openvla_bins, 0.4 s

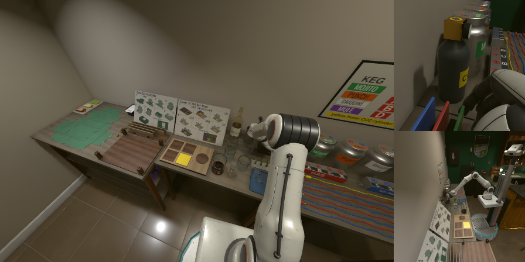R 527 99 972, 19 32 93, 92 26 -28, 56, tips 22 13 177, 22 120 178, 9 62 105, -14 57 94, -30 55 84. Base. Camera 817, 0 -72 -69

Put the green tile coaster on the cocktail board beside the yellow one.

128 122 123 128 128 128 74 129 146 126 129 110 126 128 128 122 128 128 123 129 129 123 128 128 128
